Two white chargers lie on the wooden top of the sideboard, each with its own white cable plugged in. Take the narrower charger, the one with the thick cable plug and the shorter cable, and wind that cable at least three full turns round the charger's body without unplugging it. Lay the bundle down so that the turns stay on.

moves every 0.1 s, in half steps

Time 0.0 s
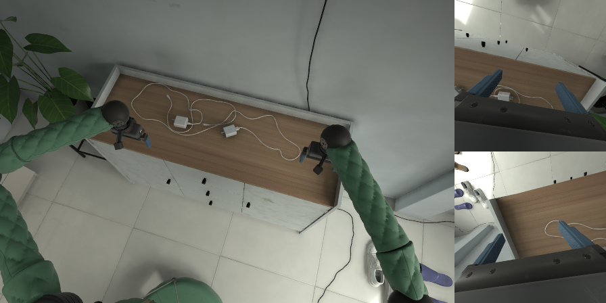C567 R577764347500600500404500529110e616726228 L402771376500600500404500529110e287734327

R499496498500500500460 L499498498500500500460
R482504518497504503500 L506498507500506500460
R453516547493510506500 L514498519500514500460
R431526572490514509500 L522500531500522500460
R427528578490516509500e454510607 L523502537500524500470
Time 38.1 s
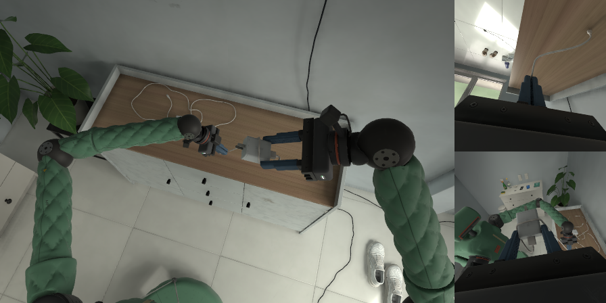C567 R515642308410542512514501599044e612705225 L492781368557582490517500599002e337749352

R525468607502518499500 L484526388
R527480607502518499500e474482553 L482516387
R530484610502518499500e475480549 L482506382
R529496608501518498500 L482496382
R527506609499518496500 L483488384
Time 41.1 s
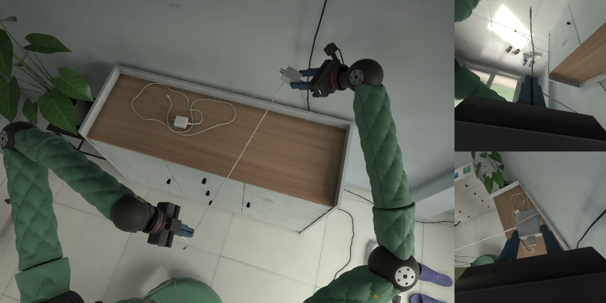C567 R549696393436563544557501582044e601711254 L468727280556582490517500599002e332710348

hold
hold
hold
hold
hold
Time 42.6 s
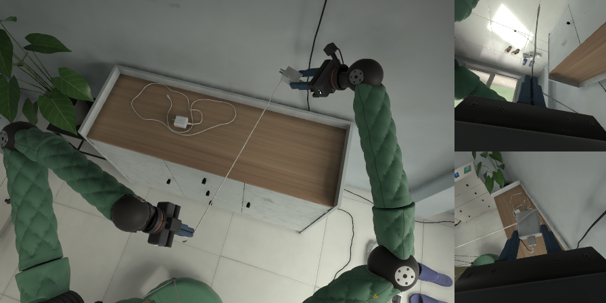C567 R549696393435563543556501583044e601711254 L468727281557582490517500599002e332710348

hold
hold
hold
R487492504502516499500 L509500495
R477490507502532499500 L521504492
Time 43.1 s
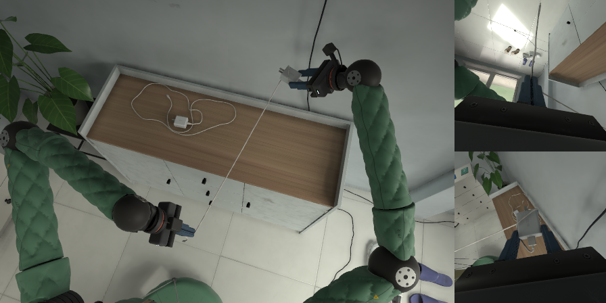C567 R547696394438563547561501579044e601711253 L470727281557582490517500599002e333709348

R471486506502542499500 L528506490
R472486504502538499500e501472483 L524504491
R480490504502526499500e496478495 L515502494
Re495494506
R496496501
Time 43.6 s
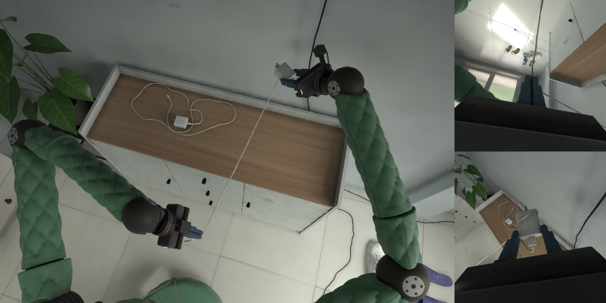C567 R543695395450563560577500564044e603706248 L474728279556582490517500599002e340709349

hold
hold
hold
R497494497
hold
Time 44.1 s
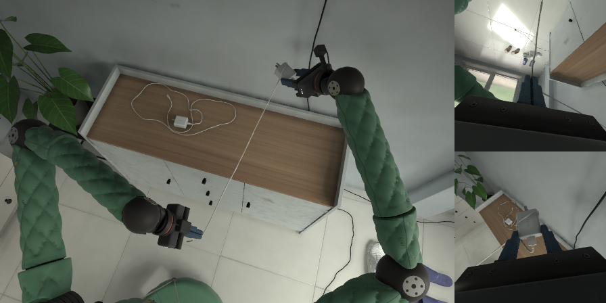C567 R543694395450563560577500564044e603706248 L474728279556582490517500598002e340709349

hold
hold
hold
hold
hold
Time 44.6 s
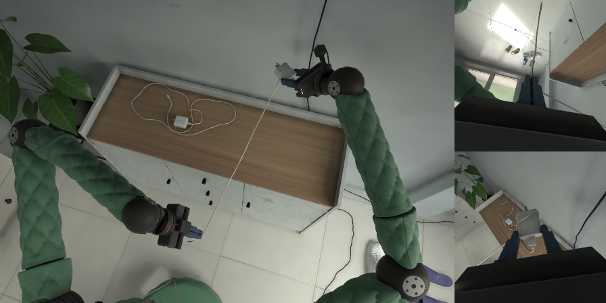C567 R543695395450563560577500564044e603706248 L474728280556582490517500598002e340709349

hold
hold
R508540500497502497500 L487454498
R516586499494502495500 L479408498e482466487
R516616497494502495500 L481380499e484448482
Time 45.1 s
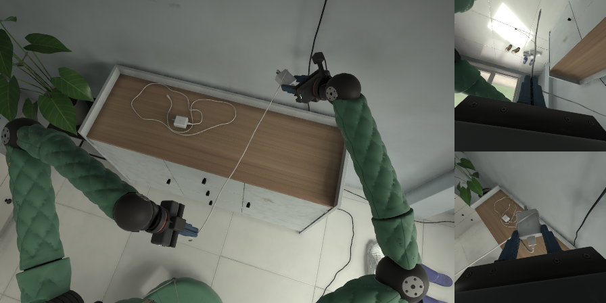C567 R545706395452565558577500563044e604709247 L472717280556582490517500599002e338704348

R506610492497500497500 L492384500
R494610487497496497500e512546497 L500386508
R486610481497492497500e510548499 L507388517
R480604473498490499500e512550492 L514390525
R475606466498488499500e512554492 L518392532
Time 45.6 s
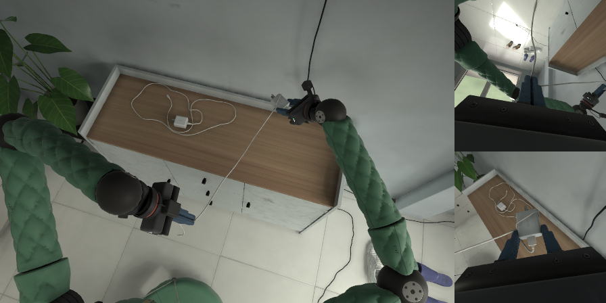C567 R543735391450568554574500568044e609720243 L474688284556582490517500598002e340691344

R468602461498486499500e511550488 L528398540
R459596460499484498500e507548496 L538408543
R444592458500482500500e504550501 L551414546
R437582456500482500500e502544506 L560422547
R429578450500478500500e501542504 L566428554
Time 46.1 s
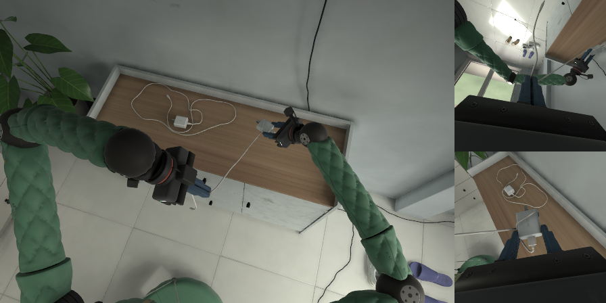C567 R531759380443568546563500578044e612731239 L486666296556582489518501598002e352682342

R425572443500476500500e502540499 L570434561
R425564436500476500500e499540504 L570446567
R424554431500474500500e502536501 L569450574
R424542426500474500500e501526502 L569460578
R425538420500474500500 L570472584
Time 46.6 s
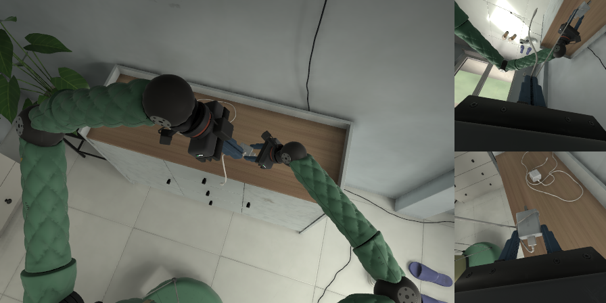C567 R513774363434568532544500590044e613738237 L505655315556582489518501598002e369677342

R434526417500474500500 L565480587
R438518410500472500500 L561486597e561512503
R443508404500474500500 L552498599e556516505
R448502409501476502500 L544504595e551518504
R468498439 L527504563
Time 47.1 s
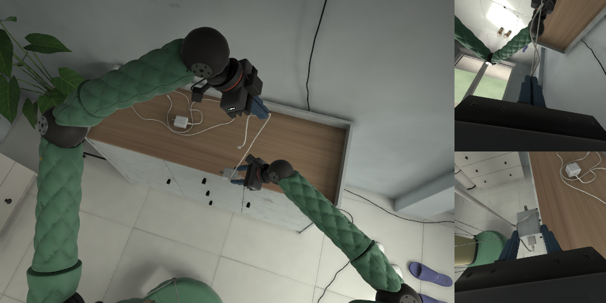C567 R500778342429567519525500597044e615742232 L518653337556582489518501598002e383678342

hold
R494496495
hold
L496498499
hold
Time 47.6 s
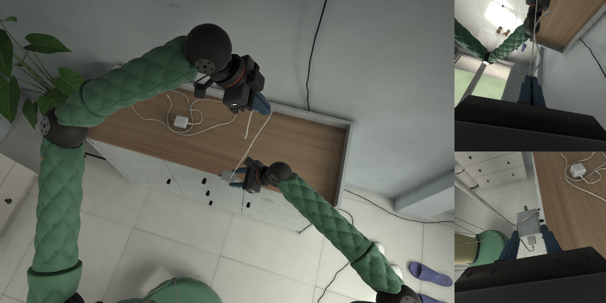C567 R498778340428567517523500597044e615743231 L519654340556582490517500598002e384678342

hold
L498496499
R498496499
hold
hold
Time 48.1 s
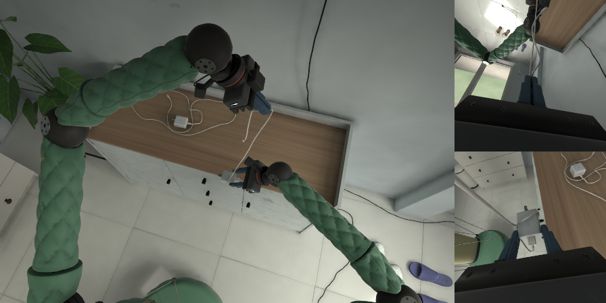C567 R498778340428567517523500597044e615743231 L520654340556582490517500598002e384679342

hold
hold
hold
hold
hold
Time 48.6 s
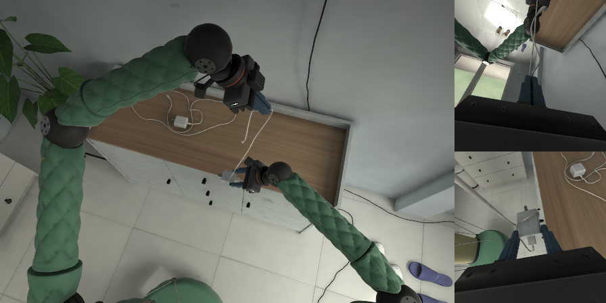C567 R498778340428567517523500597044e615743231 L520654340556582490517500598002e384679342

hold
hold
hold
hold
hold
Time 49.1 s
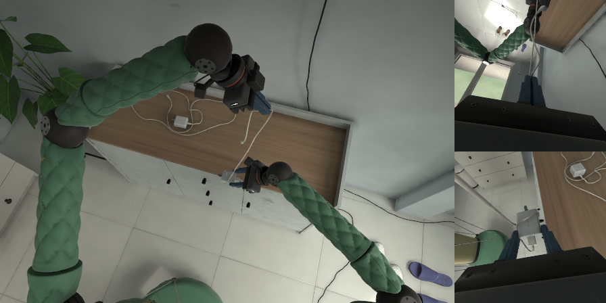C567 R498778340428567517523500597044e615743231 L519654340556582490517500598002e384679342

R481490462501494502500 L513504536
R466484425502488506500e506504477 L528516575
R464476404502484506500 L537528598
R468468405502484508500 L530534597
R473460406502486508500 L520542596e538534508
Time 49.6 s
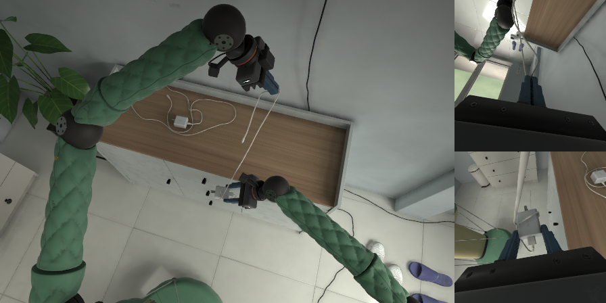C567 R492773321423563510513500599044e618743223 L527660360556582489518501598002e392683343

R478454409500486506500 L512548592e531534508
R485446413500486506500 L505554588e526538511
R491442419500486506500 L501562583e525546514
R503436424500488506500 L495568583e517548516
R510432426500488506500 L489572576
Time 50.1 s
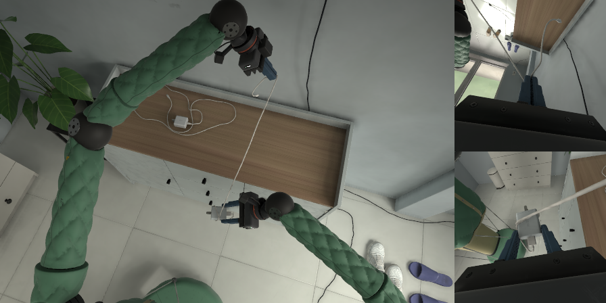C567 R490761302420559503503500600044e621740210 L528675380556582489518501598002e394692346

R516428433500490506500 L479574571
R519426438500490506500 L473578564
R525422449500492506500 L469580557e489556518
R526416455500492506500e504484457 L469588551e482556518
R530410460500492506500 L467592543e476562517
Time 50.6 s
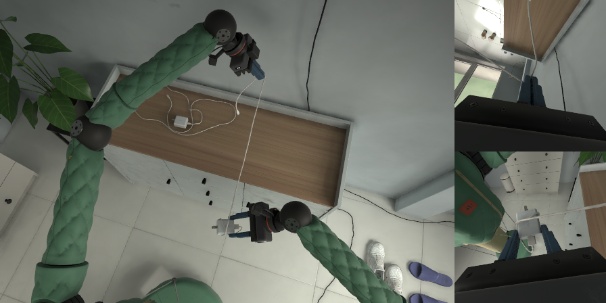C567 R496742287416555497496500600044e622737196 L522696396556582490518500598002e388705351

R530406468500494506500 L466594535e476566517
R531404476500496506500 L464598525e467568516
R529400485500496506500 L465600516e469568515
R528402496498498507500 L465596508e466568512
R528402504498500507500 L466602499e461570509
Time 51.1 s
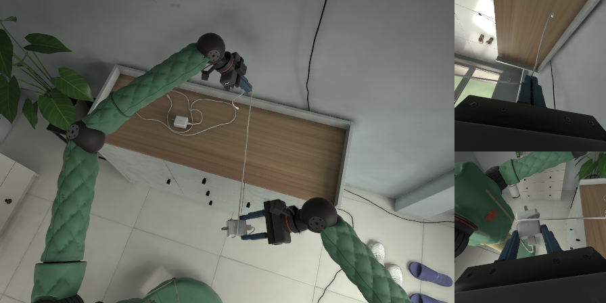C567 R506716283413550494493500600044e623732191 L513725403556582490517500598002e376721355

R525404516500500506500 L469600488e460566507
R524406526500502506500 L471598479e462566505
R524410539500504506500 L471596471e461562503
R524418541500506506500 L473590466
R515444529 L480556475
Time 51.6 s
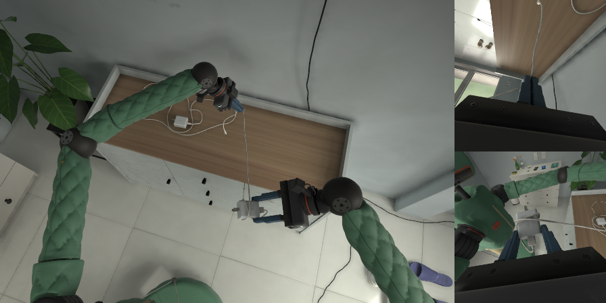C567 R513694291411545496496501600044e622726198 L507749397556582490517500598002e363735356

L492520486
hold
R496498495502500501500
hold
hold
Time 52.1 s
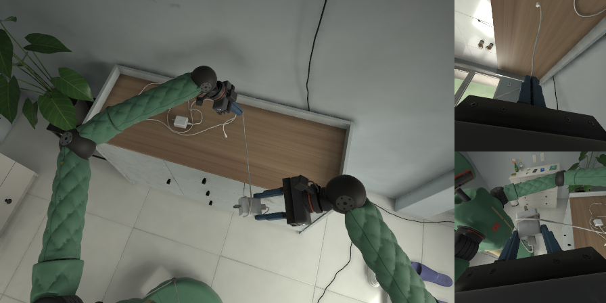C567 R513693292411545497497500600044e622726199 L507750396556582490517500598002e361737356

hold
L498498499
hold
R497496497500500500500
hold
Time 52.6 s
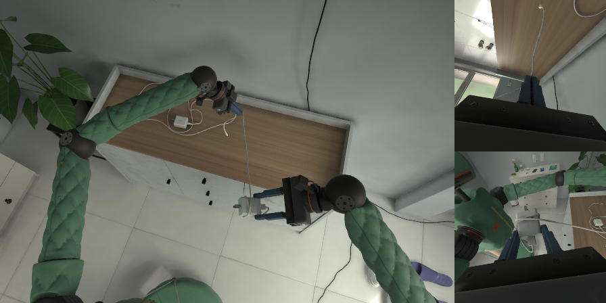C567 R513693292411545497497500600044e622726199 L507750396556582490518500598002e361737356

hold
hold
hold
hold
hold
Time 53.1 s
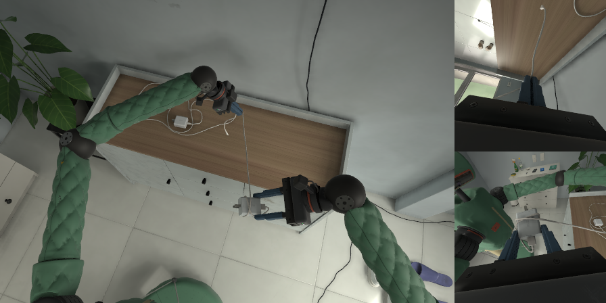C567 R513693292411545497497500600044e622726199 L507750396556582490518500598002e361737356

hold
hold
hold
hold
hold
R499492502 L494502495
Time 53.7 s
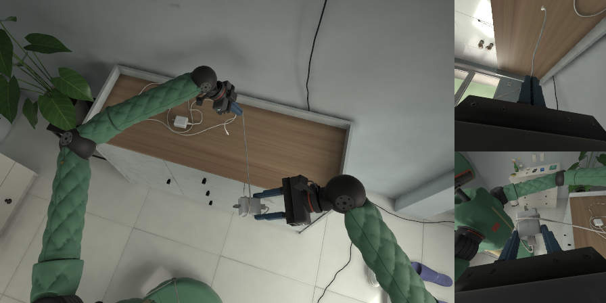C567 R513693292411545497497500600044e622726199 L507750396556582490518500598002e361737356

R509466524501504502500 L485532477
R519436551499510504500 L474564455
R523424572499512504500e490476557 L471582436e457550494
R521432579501514504500e486472560 L473576429e458542493
R519436588501516502500e484472565 L478570417500500500500e464540492
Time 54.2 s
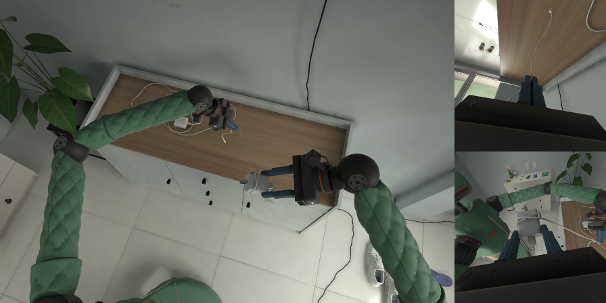C567 R518680306410543504505500600044e620721209 L502766384557582490517500599002e351745355

R519446592501518502500e483474570 L481560412e469538494
R519458603501518502500e481478570 L479552406e471532492
R520470605502520499500 L476542405e471528492
R523480608502520499500 L473530402e471524492
R525490607500522500500 L471518402e475518493
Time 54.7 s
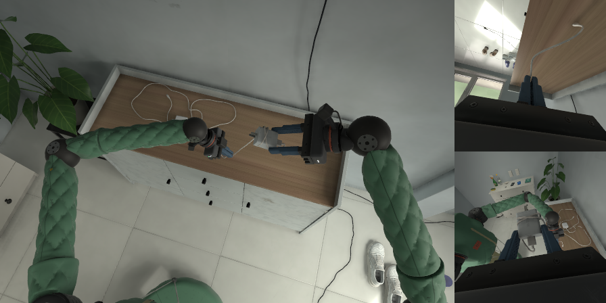C567 R524671331411543518520500598044e615714223 L497778361557582490517500599002e341752353

R524502612499520498500 L473506402e477510494
R522512610498518494500 L477498398e484502496
R520524605500516492500 L478488404e491494498
R521534602500516492500 L477476407
R523546600498516492500 L476464411
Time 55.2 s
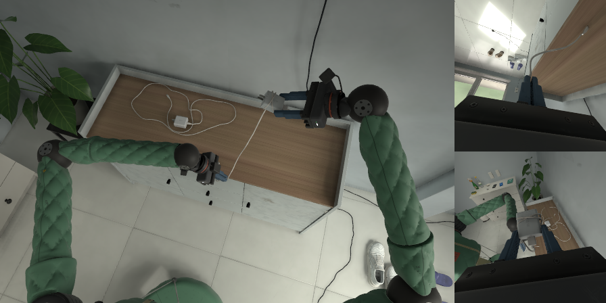C567 R530676359417547530534500594044e609711237 L491778337557582491517500599002e336750352

R521554594498516492500e477506557 L475456416
R522566589498514492500e479508550 L477446421
R520572582498512492500 L479438427
R517582574495512491500 L481432435
R515584566495510489500 L483424440
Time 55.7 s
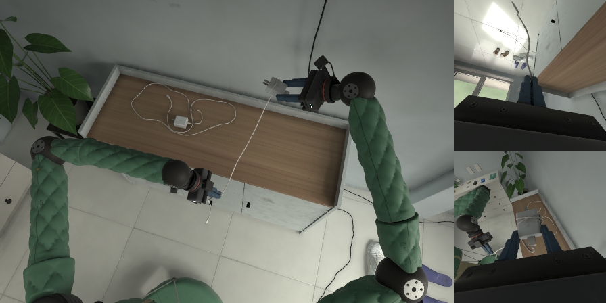C567 R536693381424553537544501590044e605713248 L486764318557582491517500599002e335742352

R513592559494508487500e481518541 L484416451
R512594547494508487500e485520534 L484412459
R510598535495506489500e489526526 L487408470e509450502
R507604525495504489500 L489404478e510452499
R504606515495502489500 L495402489e510454499
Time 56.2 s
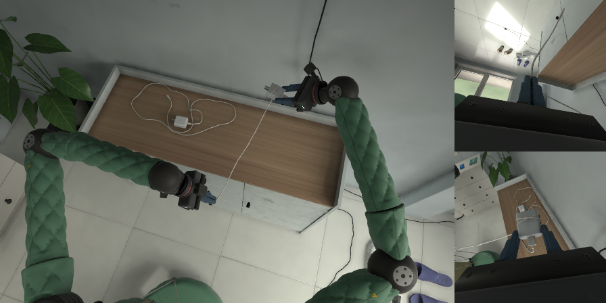C567 R539719393432562538549501587044e603718253 L483742309556582490517500599002e337728352

R500598508497502490500 L497408497e512460499
R496562501 L498438501e510476499
R498520499499500498500
hold
hold
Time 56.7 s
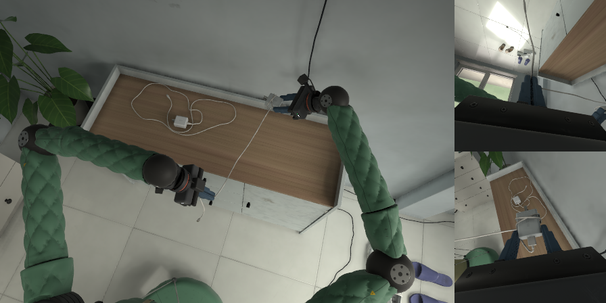C567 R540733394434566537549500587044e604722253 L483730308556582490517500599002e338721351

hold
hold
hold
L498498501
hold
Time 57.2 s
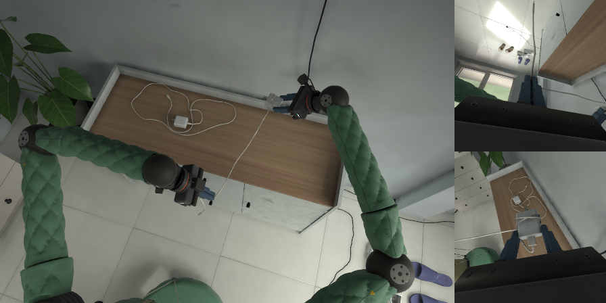C567 R540733394434566537549500587044e604722253 L483730309556582490517500598002e338721351

hold
hold
hold
hold
hold
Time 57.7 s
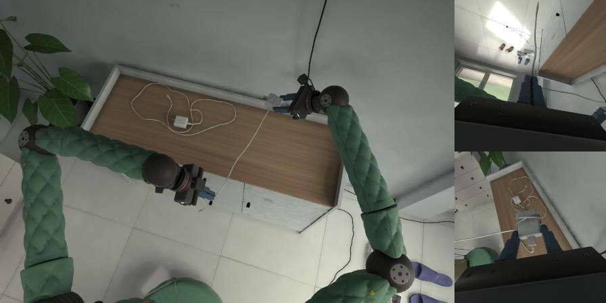C567 R540733394434566537549500587044e604722253 L483730309556582490517500599002e338721351

hold
hold
hold
hold
hold
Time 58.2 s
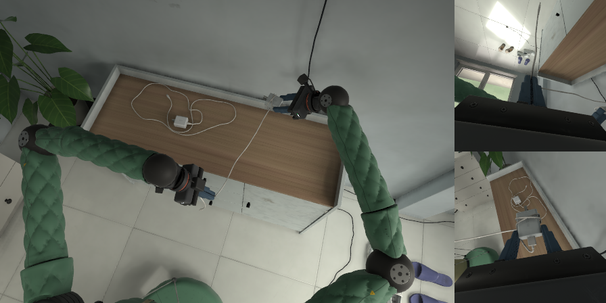C567 R540733394434566537549500587044e604722253 L483730309556582490517500598002e338721351

hold
hold
hold
hold
hold
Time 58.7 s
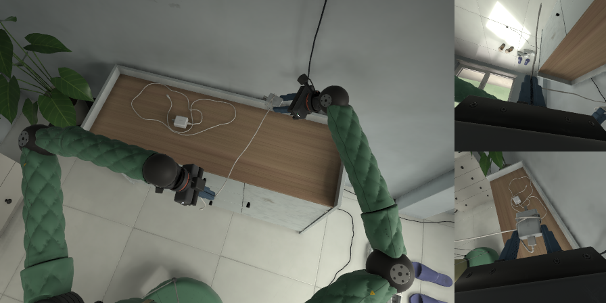C567 R540733394434566537549500587044e604722253 L483730309556582490517500598002e338721351

hold
R490540495499500498500 L505456503
R482584489499498496500 L513414509
R475608480499496496500 L522396519e535454500
R469600474499494498500 L529402529e537456500
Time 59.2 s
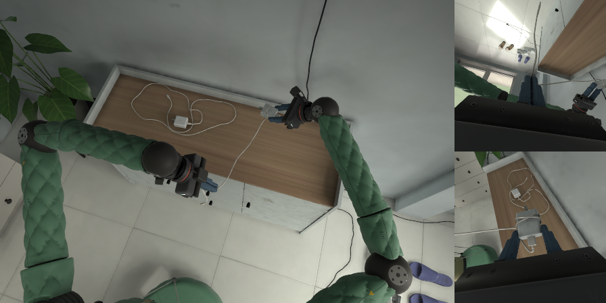C567 R536750392435568535548500588044e605728251 L487714312556582490517500598002e343714351

R459592466499492498500 L538410537
R449588461499490498500e503540497 L544418545
R440580453500490500500e503538497 L554428555
R438574445500488500500e504534493 L558436564
R439562434500486500500 L559446573
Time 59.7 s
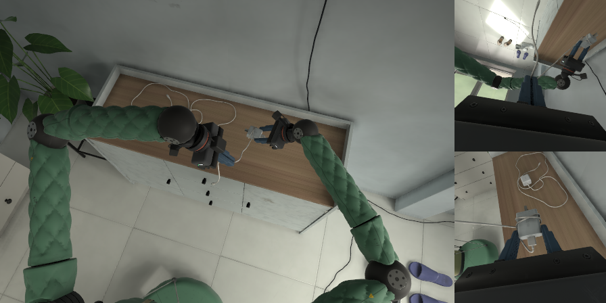C567 R523772380433568529539500592044e608736248 L500696326556582490518501598002e356705351

R439554426500486500500 L558456579
R443542419500486500500 L553468589e559500504
R450532415500484500500 L548478594e553504503
R453520410500484500500 L544490600e551510504
R455506409499484502500 L542502600e554518505
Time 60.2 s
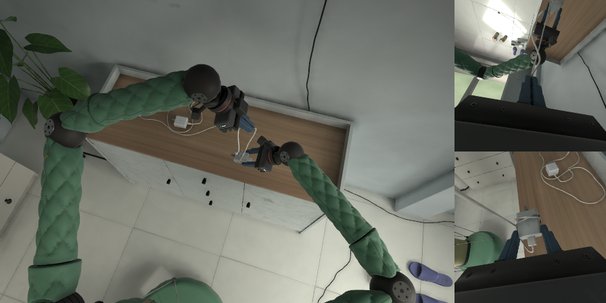C567 R510781359429568520527500596044e612741239 L514690350556582489518501598002e370703352

R457496408500486506500 L540516601e552524506
R459484410503486510500 L537526600e552528506
R466472412503488510500 L532538597e547532505
R471462415501488510500 L527548592e545534506
R477452421501490510500 L517558589
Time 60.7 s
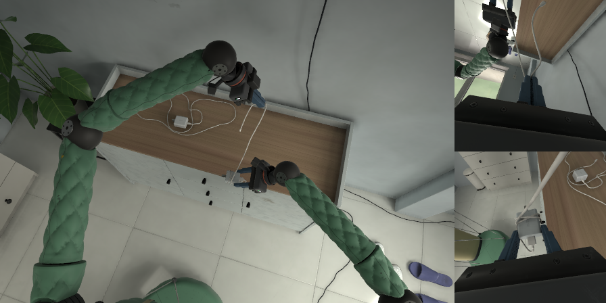C567 R502776337422562513517500599044e616743228 L523700375556582489518501598002e380708353

R484442423501490510500 L511566586
R494436431500490508500 L501572577
R504428434500490508500e511490459 L494582573e510554507
R511422445501492510500e509488460 L485586565e502554508
R516416454501494510500e508488464 L479590556e498558509
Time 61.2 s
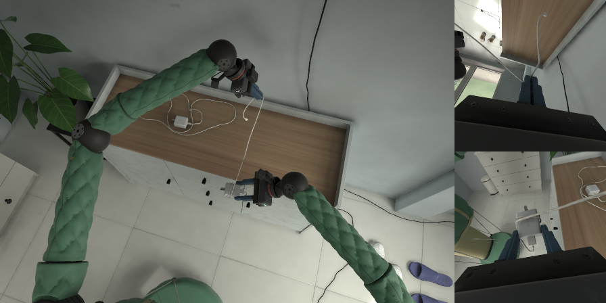C567 R502759321417555508510500600044e620740215 L522720394556582490517500598002e382719355

R521410465500496508500e509490472 L475596543e492566509
R524406474500496508500e505488480 L472600533e483566507
R525404486501496510500e501486489 L468602520e477568507
R527406500501498510500 L467600508e472568504
R532406516502502508500 L465602494e466566504
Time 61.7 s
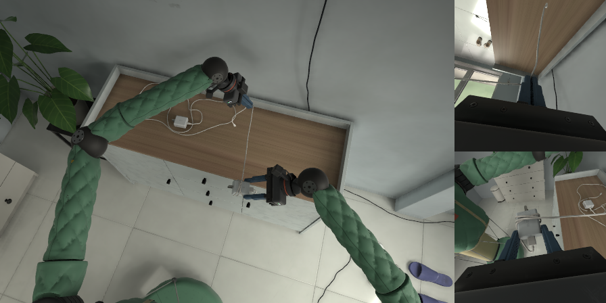C567 R510736317413549507508500600044e621736208 L515747400556582490517500598002e373734357

R532416524500504508500 L466594485e467558501
R520444519 L477556486
hold
R498494499 L497498497
L499496498
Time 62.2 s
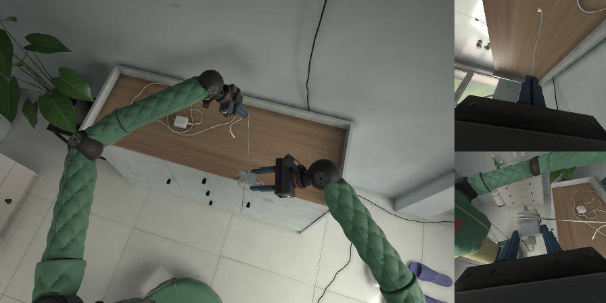C567 R514727321412546508510501600044e621733209 L512758397556582490517500598002e366742357

hold
hold
hold
hold
L498496499
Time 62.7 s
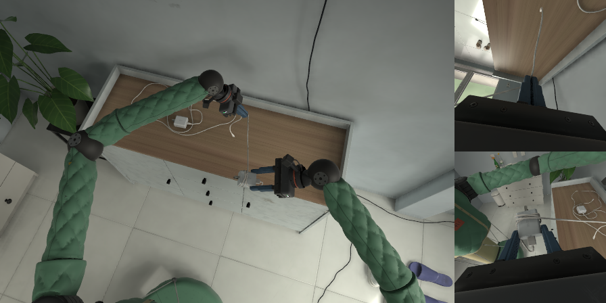C567 R514727321412546508510501600044e621733209 L512758398556582490517500598002e366742357

hold
hold
hold
hold
hold
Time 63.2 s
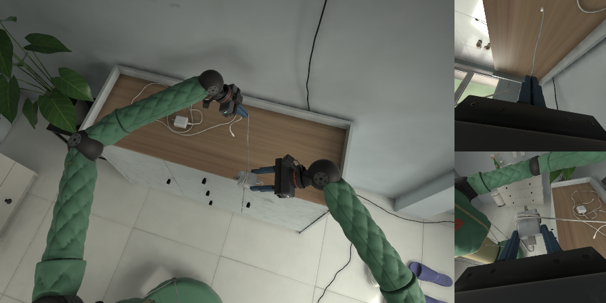C567 R514727321412546508510501600044e621733209 L512758397556582490517500598002e366742357

hold
R505464524501502504500 L490536480
R515434552502506508500 L481572458
R520424575502510506500 L474592441
R521432586501512504500 L475582428e465552494
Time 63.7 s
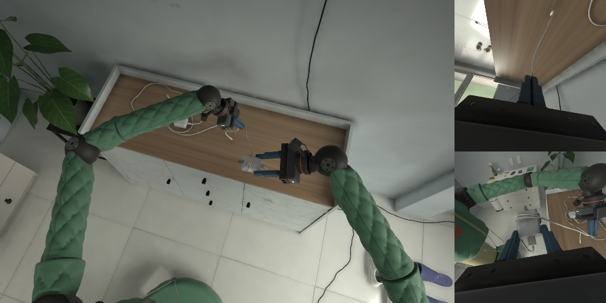C567 R517716332411543513514500599044e619731216 L509772389557582490517500599002e360749356

R523448593501514502500 L476566417e462540492
R525462601501514502500 L474550412e462530492
R527480607502516499500 L472538404e462526492
R526494609501516498500 L473522406e467520493
R521508606500514494500 L477506407e480510495
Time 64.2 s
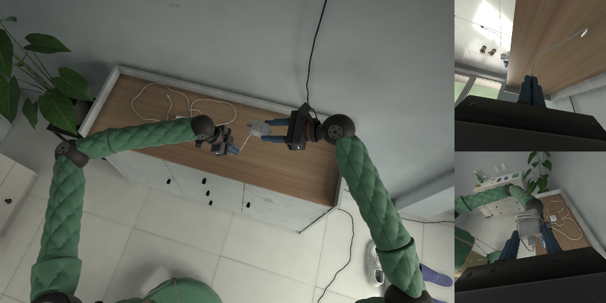C567 R524710359413543523526500597044e614727232 L503783366557582491517500599002e349755354

R517522610497512490500 L483494405
R511538603497510488500e463496582 L487478412
R511552597497510488500e463500580 L487466418
R509566589499508488500e466506568 L489450426
R507576581498508486500 L493440431
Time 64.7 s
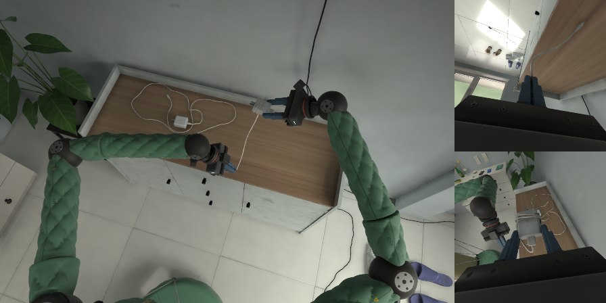C567 R527723384419552528533500595044e607725249 L500775346557582491517500599002e345752353

R506590569495508483500 L495428441
R504596555492506481500 L495422456
R503604539494504481500e475518543 L494410473e513458502
R501606525495502483500e480520537 L496406485e514452506
R494608508496500487500e488532522 L502400499
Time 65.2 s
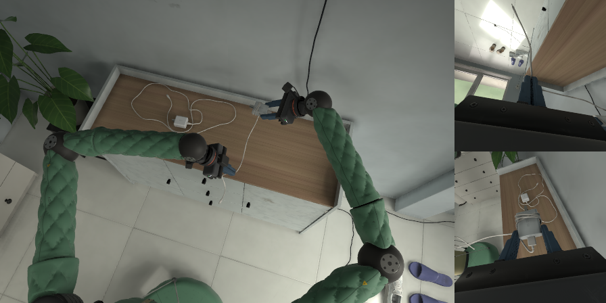C567 R529749395429565527536500593044e601728258 L499754338556582490517500599002e346741354

R486608496497500490500e492540517 L512402513
R479604479498498494500 L522412533
R473598466499494496500 L530418547
R463590450499492498500 L537432564
R453576439499492498500 L545444576e560484505
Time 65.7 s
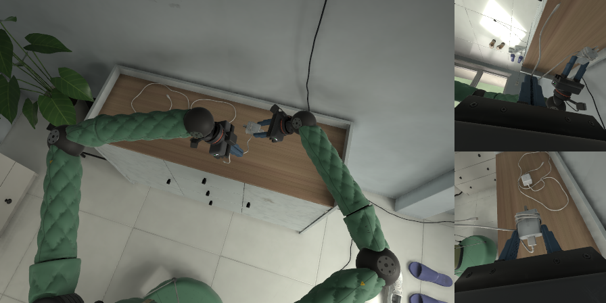C567 R523773389431568524533500595044e603738256 L506736347556582490518500598002e356730355

R450558427500492500500 L547460588e557488504
R450542421500490500500 L546476595e559496504
R454522420501490504500 L545500597e559512504
R458504427502492508500 L541514592501498498500e559522504
R471498452 L525514557e542518502
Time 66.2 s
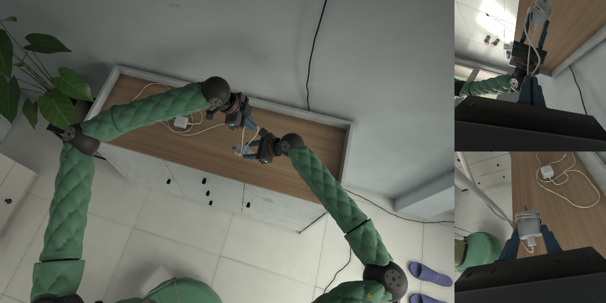C567 R511783369427566520526500597044e608742246 L519733373557582489517501598002e369728356

L508506521
hold
R498494499 L496496499
hold
hold
